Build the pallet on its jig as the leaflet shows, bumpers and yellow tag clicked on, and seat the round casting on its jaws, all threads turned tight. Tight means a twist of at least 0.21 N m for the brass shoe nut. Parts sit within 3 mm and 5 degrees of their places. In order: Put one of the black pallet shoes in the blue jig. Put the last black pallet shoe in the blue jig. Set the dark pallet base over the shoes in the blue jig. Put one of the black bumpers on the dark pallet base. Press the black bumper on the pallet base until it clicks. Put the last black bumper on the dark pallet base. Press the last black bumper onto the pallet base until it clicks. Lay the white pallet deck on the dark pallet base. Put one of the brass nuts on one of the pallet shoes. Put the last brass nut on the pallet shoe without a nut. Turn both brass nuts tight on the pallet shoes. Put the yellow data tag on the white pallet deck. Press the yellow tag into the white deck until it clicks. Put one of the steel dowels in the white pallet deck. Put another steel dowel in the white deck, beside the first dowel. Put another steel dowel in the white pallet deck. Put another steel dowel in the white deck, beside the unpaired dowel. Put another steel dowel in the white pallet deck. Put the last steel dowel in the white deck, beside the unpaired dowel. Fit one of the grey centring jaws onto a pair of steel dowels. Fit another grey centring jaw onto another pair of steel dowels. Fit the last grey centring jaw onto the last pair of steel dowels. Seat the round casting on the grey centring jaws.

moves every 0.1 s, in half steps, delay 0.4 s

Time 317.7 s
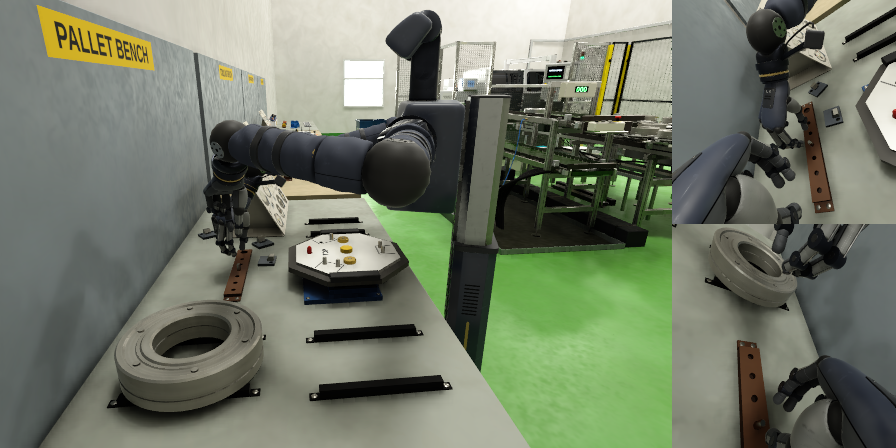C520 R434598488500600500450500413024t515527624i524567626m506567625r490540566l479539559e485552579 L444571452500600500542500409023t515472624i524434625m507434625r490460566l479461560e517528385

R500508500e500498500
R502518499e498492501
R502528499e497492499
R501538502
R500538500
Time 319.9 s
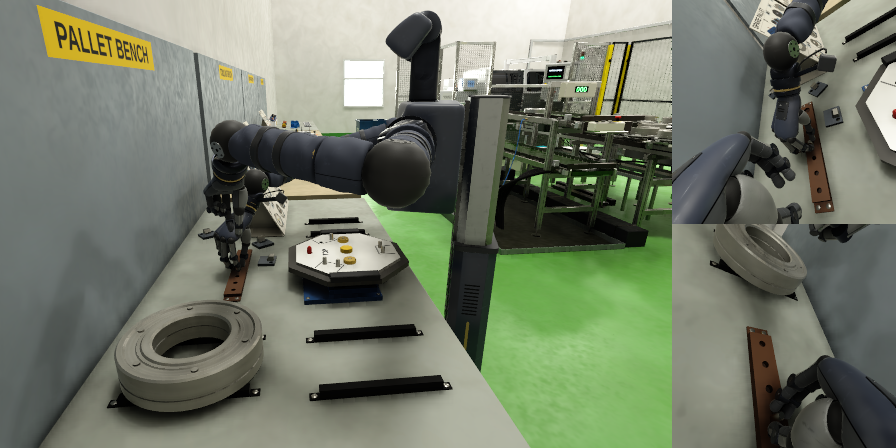C520 R434609488500600500450500413007t515534624i524556626m506557626r490540566l479539559e485554579 L445571452500600500542500409023t515472624i524434625m507434625r490460566l479461560e517528385

Rt501511496i498495497m499496497r500500497l501500497
Ri499495498l501501497
Ri499494498r500500497l501501497
Rt501508498r500500497
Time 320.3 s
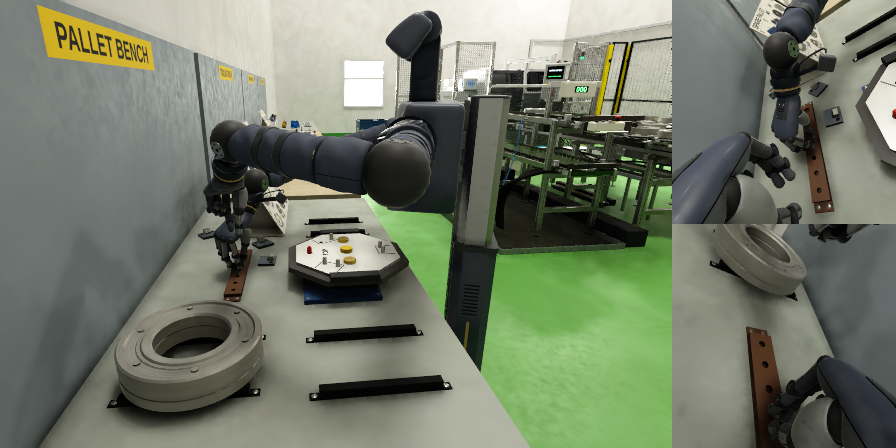C520 R434609488500600500450500413002t515535625i524552626m507553626r490540566l479539559e485554579 L445571452500600500542500409023t515472624i524434625m507434625r490460566l479461560e517528385

Rl500500498
Ri498494498r500500497l500500498
R500498500
R500490500r500501497l500501498
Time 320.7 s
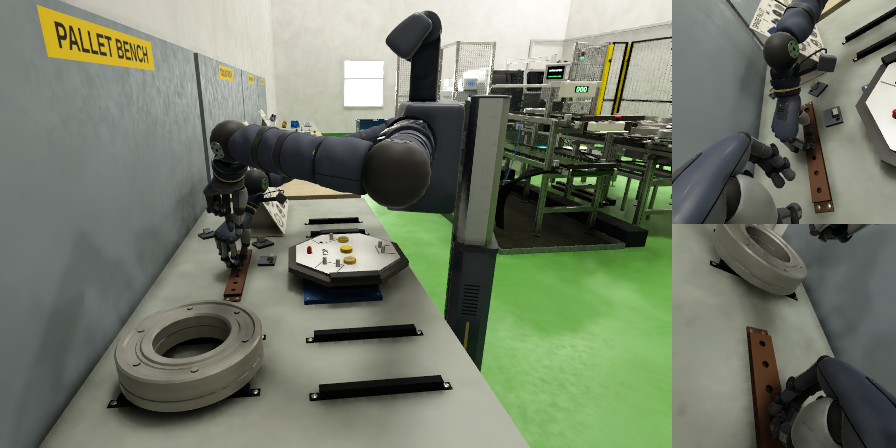C520 R434609488500600500450500413000t515538623i524553626m506553625r490540562l479540556e485554579 L445571452500600500542500409023t515472624i524434625m507434625r490460566l479461560e517528385

R503478501500498500500
R511460503500494500500
R522442507500488500500r499501499l500501499
R546434514499480498500
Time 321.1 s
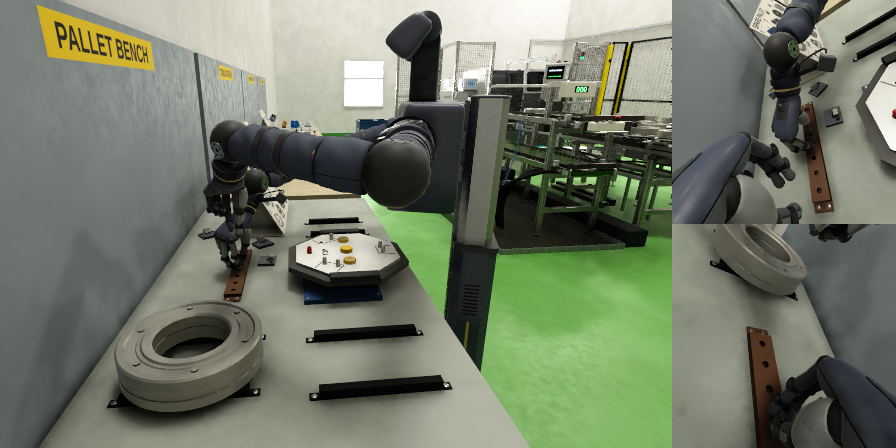C520 R434609488500600500450500413000t515538624i524552626m506553625r491540559l479540553e485554579 L445571452500600500542500409023t515472624i524434625m507434625r490460566l479461560e517528385

R570438522499470498500e502474551
R585446525498462501500r500501499e505476556
R594454528497458499500e508490550
R597462530499456498500e512498548
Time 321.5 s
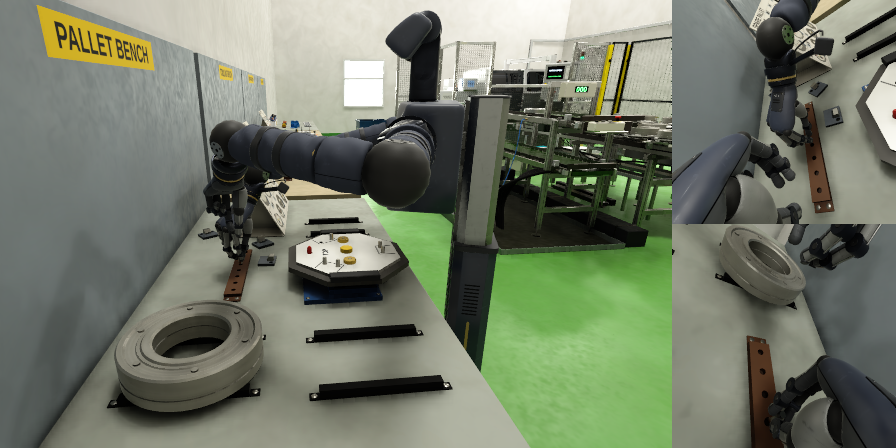C520 R437600489500600500454500411000t515538624i524552626m506553625r490541557l479541552e485551581 L444571452500600500542500409023t515472624i524434625m507434625r490460566l479461560e517528385

R599468529499456498500e513498545
R602476530499456498500
R601484528499458498500
R593502526499464498500
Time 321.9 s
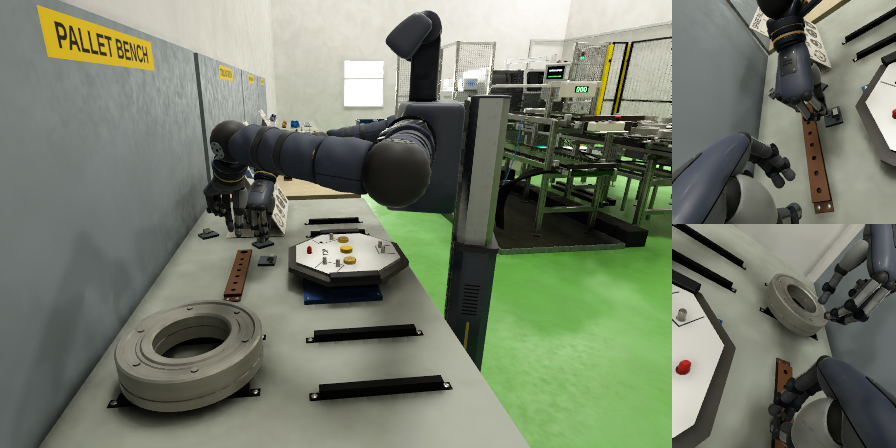C520 R454588494499600498479498402000t515538624i524552626m506553625r490542556l478542551e486547593 L445571452500600500542500409023t515472624i524434625m507434625r490460566l479461560e517528385

R577522523499472498500
R550536514499482498500
R523540506499492498500 L500500500
R508528503
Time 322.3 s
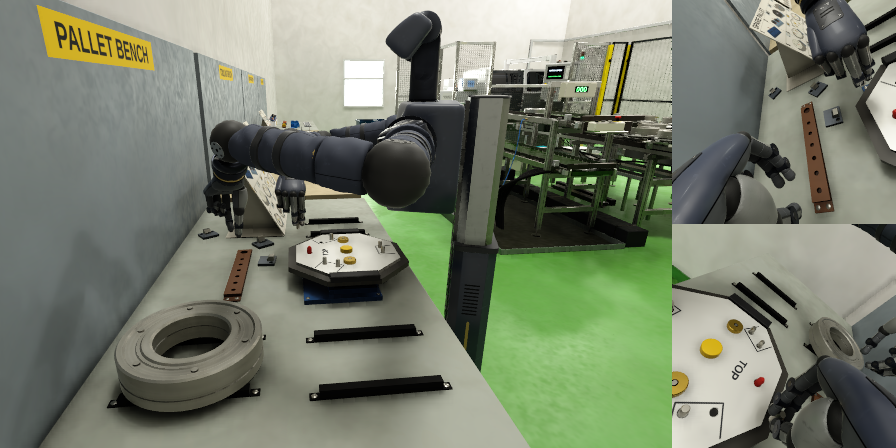C520 R476583501500600497512497401000t515538624i524552626m506553625r490542556l478542551e488547602 L445571452500600500542500409023t515472624i524434625m507434625r490460566l479461560e517528385

R503514501
hold
hold
R500500500
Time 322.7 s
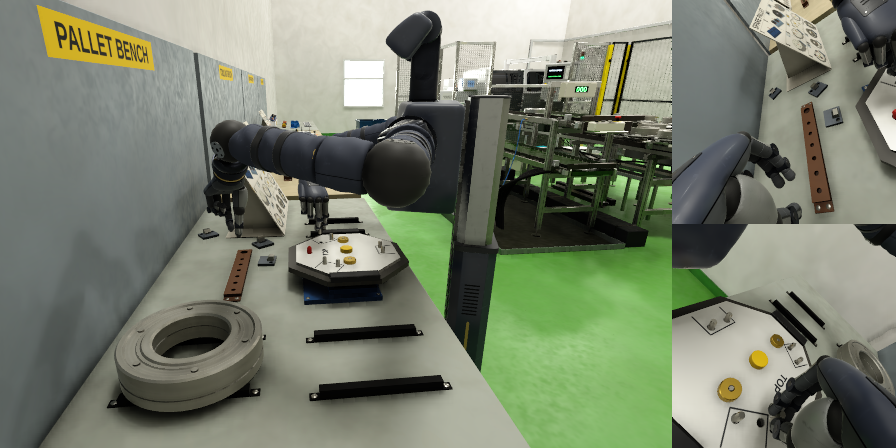C520 R488589504500600496526497403000t515538624i524552626m506553625r490542556l478542551e491552606 L445571452500600500542500409023t515472624i524434625m507434625r490460566l479461560e517528385

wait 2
R500502500
hold
R500506500502498499500
R500512500
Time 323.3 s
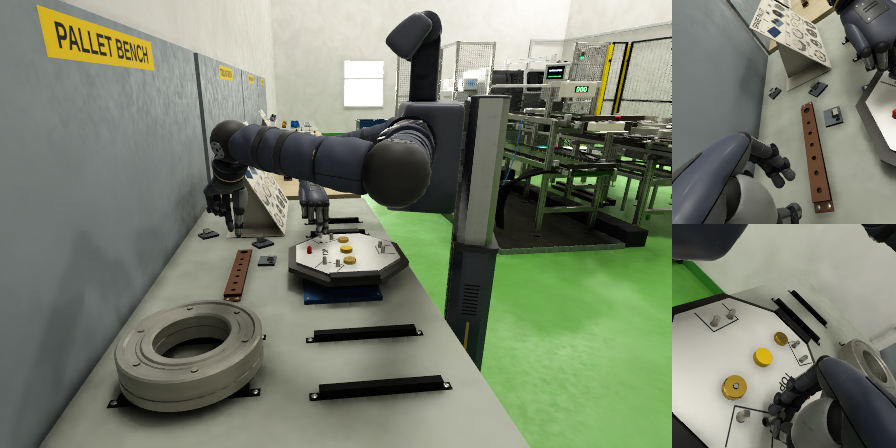C520 R488591504501600497526496403000t515538624i524552626m506553625r490542556l478542551e492554606 L445571452500600500542500409023t515472624i524434625m507434625r490460566l479461560e517528385

R500516500500500500500
R500516500
R500514500
R498512501
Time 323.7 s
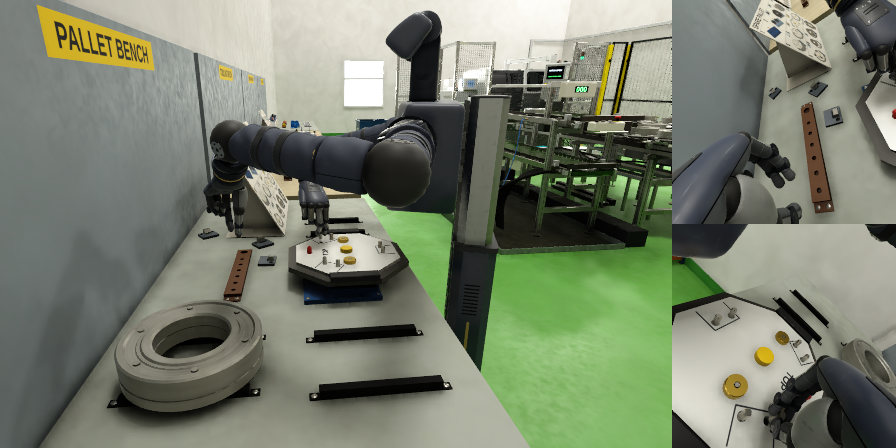C520 R488592504501600497527497404000t515538624i524552626m506553625r490542556l478542551e492554605 L445571452500600500542500409023t515472624i524434625m507434625r490460566l479461560e517528385

hold
R500502500
L500500500
Rt501505499i499496499m500497499
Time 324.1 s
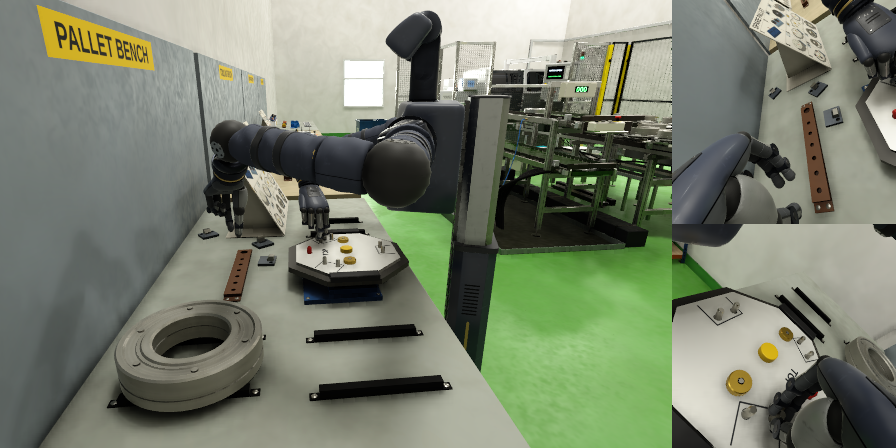C520 R488595504501600497526497404000t515538624i524552626m506553625r490542556l478542551e492556605 L445571452500600500542500409023t515472624i524434625m507434625r490460566l479461560e517528385

hold
Rr500500501
Rl500500501
Rt500502499i499500499m500501499r500499502
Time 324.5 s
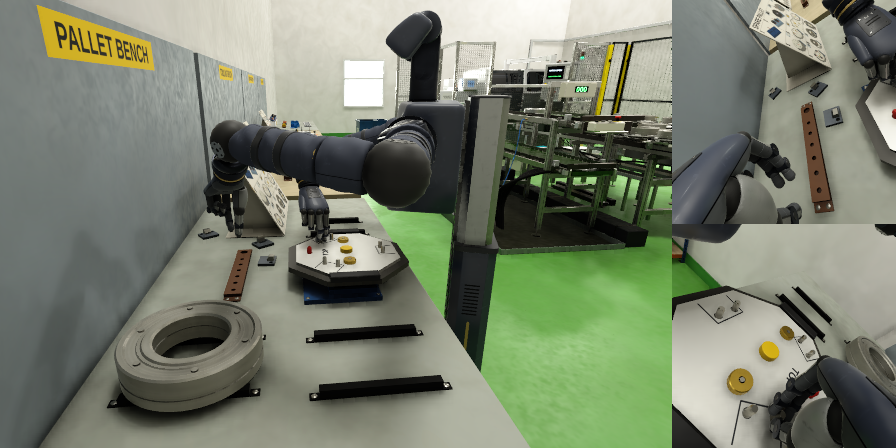C520 R488596504501600497526497404000t515538624i524552626m506553625r490542556l478542551e492556605 L445571451500600500542500409023t515472624i524434625m507434625r490460566l479461560e517528385

Rt500496500i501508500m501508500r500499504l501498505
Rt500491500i500512500m501512500r500498507l501498507
Ri500513500m501512500r500499506
Ri499507499m500507500r500499504l500499504
Rm500502500r500500502
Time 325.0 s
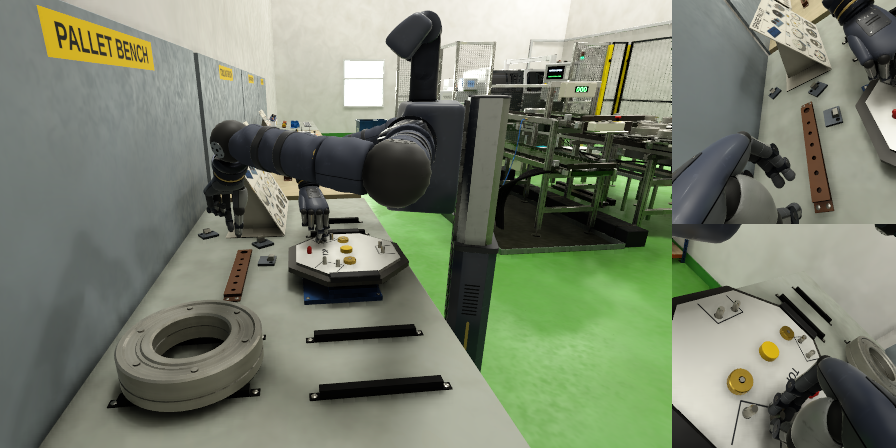C520 R488596504501600497526497404000t515537624i524552626m506553625r490542557l478542552e492556605 L445571451500600500542500409023t515472624i524434625m507434625r490460566l479461560e518528385

Rr500500502
hold
hold
hold
